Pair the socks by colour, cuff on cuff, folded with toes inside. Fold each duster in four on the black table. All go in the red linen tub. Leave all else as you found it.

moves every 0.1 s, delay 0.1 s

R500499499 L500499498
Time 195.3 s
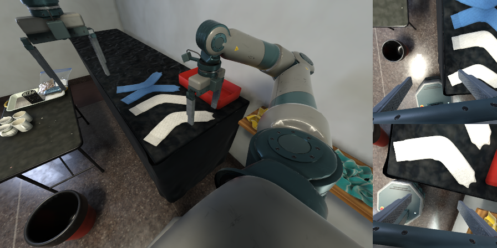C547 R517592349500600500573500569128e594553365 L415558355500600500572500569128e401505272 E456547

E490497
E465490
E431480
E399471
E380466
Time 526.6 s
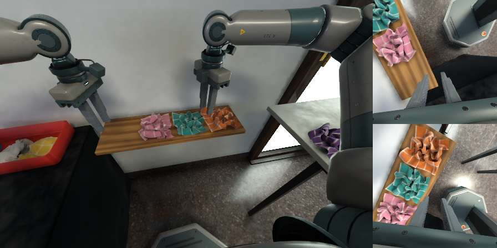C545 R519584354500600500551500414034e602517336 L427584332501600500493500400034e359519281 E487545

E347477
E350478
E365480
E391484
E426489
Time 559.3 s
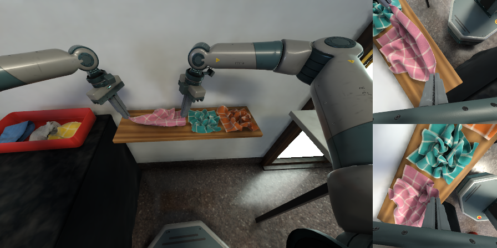C546 R496604365477597500544510411002e592534338 L431605363522597501462510408002e361537298 E494546

R499457500500514506500 L499457500500487494500
R499455501500513506500 L499455500500487494500
R499455501500513506500 L499455500500487494500
R499455500500513506500 L498455501501486494500
R499456500500514506500e507479491 L498456501501486494500e496485490
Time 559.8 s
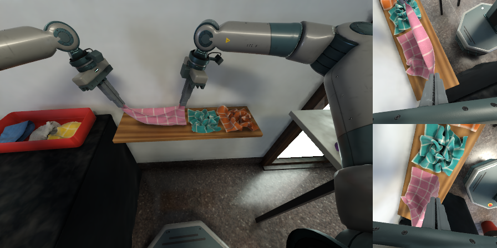C546 R496589366471596504528513405002e596527335 L431590364529596506478512403002e358531294 E494546

R499458500500514506500 L499458501500486494500e497485491
R499460500500513506500 L501459500500487494500e498485492
R501462499500510505500 L502462499501489495500
R503464498500506504500 L504464498501492496500
R506466496501503504500 L507466495501494497500
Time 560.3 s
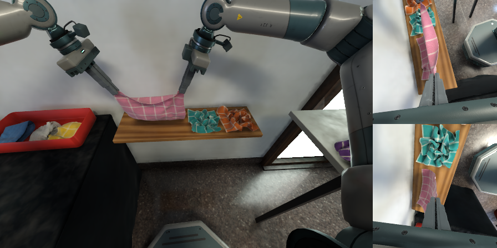C546 R495572366465593510508514401002e599519332 L430573365535593513498514401002e356525289 E494546

R510467494501502503500 L511467492501495497500
R514468492501502503500 L515468489501495498500
R518468490501502503500 L518468487501495498500
R521469488 L521469484501495498500e504484496
R524470486501501503500 L524470482502495497500e504483496
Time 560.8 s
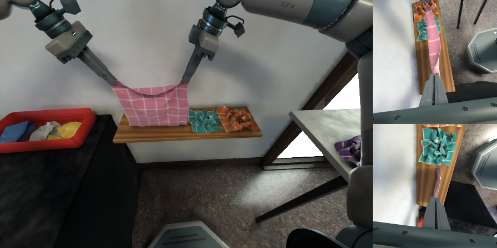C546 R499561364462591512505515401002e604514328 L434562362537591516505515401002e357521287 E494546

R527471484501501503500 L527471480502495497500e505483496
R530472483501501503500 L529472478501495497500e505483497
R532474482501501503500 L532473477501496497500e507483498
R533475481500501503500 L534475475501496497500
R535477479500501502500 L536476474501496497500
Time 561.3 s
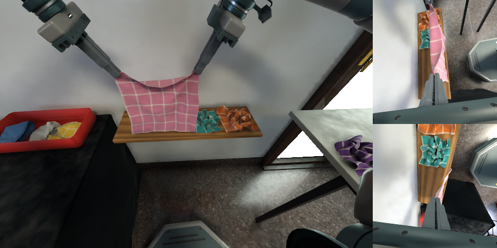C546 R509550359458590515503517402002e614512321 L444550355539590521512517402002e358514285 E494546

R534478480500501502500e530499476 L535479474501495497500
R526484484 L527484480
R515491490500501501500
hold
R501499499
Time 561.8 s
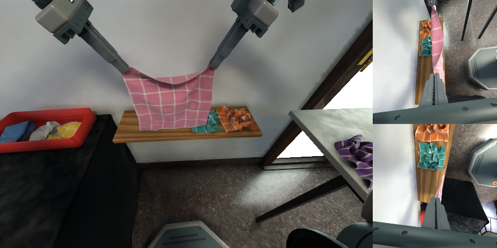C546 R520542352455588516501518402002e624511313 L455543347540588524518518403002e360507285 E494546

hold
hold
hold
hold
L500499498
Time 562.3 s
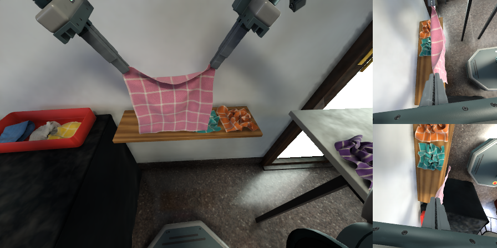C546 R520542352456588515501518402002e624511312 L456543346541588524518518403002e361507285 E494546

hold
hold
hold
B500500503
B500500509
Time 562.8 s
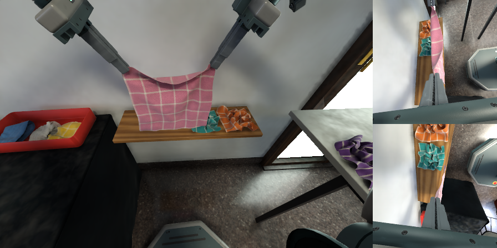C546 R520542352456588515501518402002e625511312 L456543346541588524518518403002e361507285 E494546

B501500519
B501501528
B502501537
B502501545
B502501553
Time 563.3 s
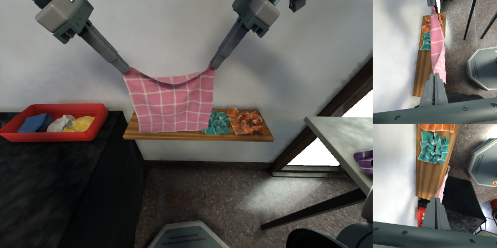C546 R520543352455588515501518402002e624511312 L456543346541588524518518403002e360507285 E494546

B502501559
B503501565
B503501571
B503502576
B503502580
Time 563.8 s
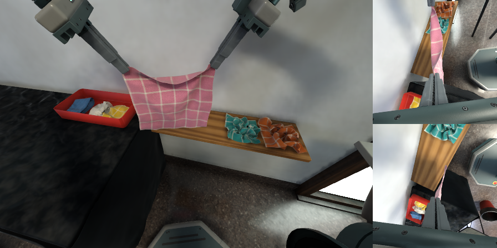C546 R520543352456588515501518402002e627511308 L456543346541588524518518403002e362507288 E494546

B504502583
B504502585
B504502586
B503501587
B503501586
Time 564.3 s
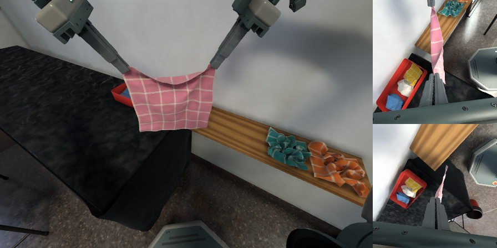C546 R520543352456588515501517402002e628511308 L456543346541588524518517403002e363507289 E494546

B503502583
B504502580
B503502577
B503501572
B503501566
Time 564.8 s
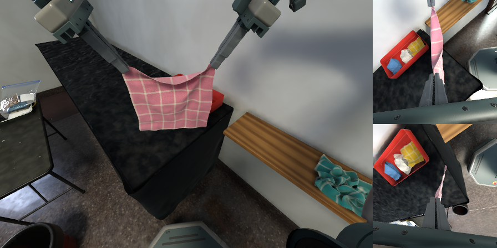C546 R520542352456588515501518402002e625511312 L456543346541588524518518403002e361507285 E494546

B503501561
B502501554
B502501546
B502501538
B501501530
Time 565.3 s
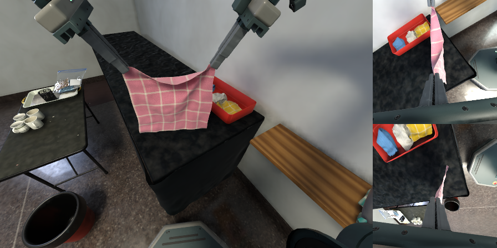C546 R520542352456588515501518402002e626511310 L456543346541588524518518403002e362507287 E494546

B500500521
B500500511
hold
hold
hold
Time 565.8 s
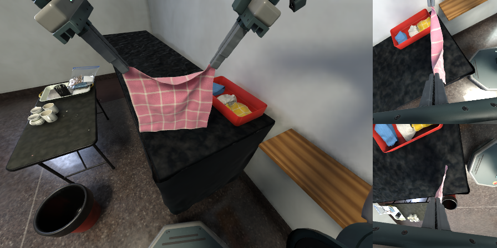C546 R520542352456588516501518402002e624511312 L456543346541588524518518403002e361507285 E494546

hold
hold
R496499521501499500500 L497499515501498500500
R492499544501497500500 L495499531501496500500
R489500563501496500500 L492500545501495500500
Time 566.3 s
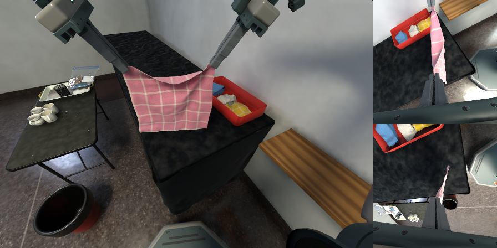C546 R520542355455588516501518402002e624511313 L455543348541588524519518403002e361507285 E494546

R488502570502496500500e466506528 L491502550501494501500e515501519
R489502568503496501500e465505526 L491502548502494501500e515500518
R490501563503496501500 L493501544503494501500e515499517
R491501559503496501500 L493501541503494501500e514501516
R491502557503496500500 L494501540503493500500e514501516
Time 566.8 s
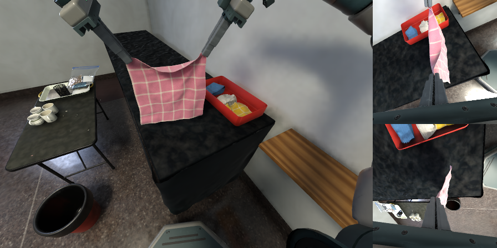C546 R516543380454588514507519402002e612513323 L453543366538588528526519405002e366508291 E494546

R491504554503496500500 L493503538502493500500
R492503551503496500500 L494503535502493500500
R493504546503496500500 L494503532503494501500
R494503542503496501500 L495503529503494501500
R494504538503496501500 L496504526503494501500
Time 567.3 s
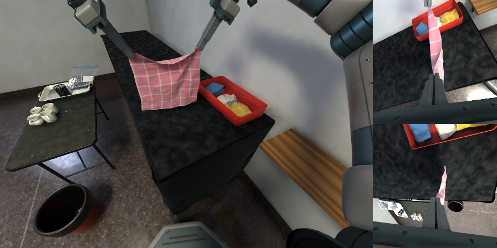C546 R513545401453587513513521403002e598516331 L450545381535587533533522408002e371508297 E494546

R495505534503496501500 L496505523502493501500
R495505529503496500500 L497505521502493500500
R496506525503496500500 L498506518502493500500
R497507520503495500500 L498506515502494500500e506500506
R498507516502495500500 L498506511502494501500
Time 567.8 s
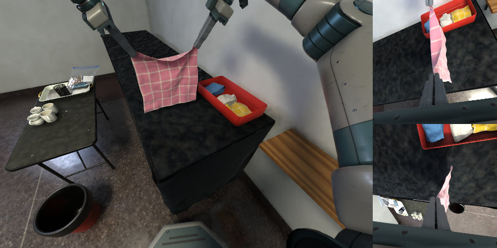C546 R511547413451587513518524405002e586518336 L449547390532587538541524412002e374509300 E494546

R498507511502495500500 L498506508502494501500
R499507507502496500500 L499507505502494501500
R499509503 L499509502
R500512500 L501511499
R502515497 L502515497501499500500
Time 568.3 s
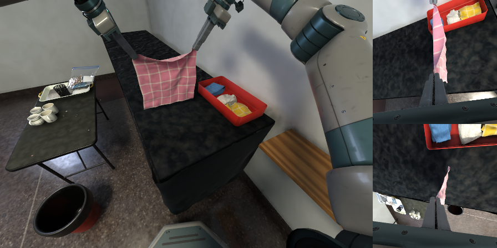C546 R510550418451586512523526406002e580520338 L448550393528586542547526416002e375509301 E494546

R503518494 L502519495
R503520493 L502521493
R503522492 L503521492
R504523489 L504521490
R505522487 L505522487e495507499
